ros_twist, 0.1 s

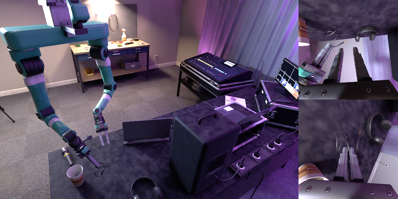R 334 -97 129, 54 29 -79, 80 11 58, 4. L 254 22 163, 83 -29 -47, 33 94 0, 24. Base. Camera 1018 -356 1007, -60 61 -52, 70 71 2

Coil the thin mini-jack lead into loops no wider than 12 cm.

right_twist: {linear: {x: 0.101, y: 0.072, z: -0.025}, angular: {x: 0.19, y: -0.09, z: -0.54}}
right_gripper: {position: 0.000}
left_twist: {linear: {x: 0.000, y: 0.000, z: 0.000}, angular: {x: 0.00, y: 0.00, z: 0.00}}
left_gripper: {position: 0.024}
cmd_vel: {linear: {x: 0.000, y: 0.000}, angular: {z: 0.00}}
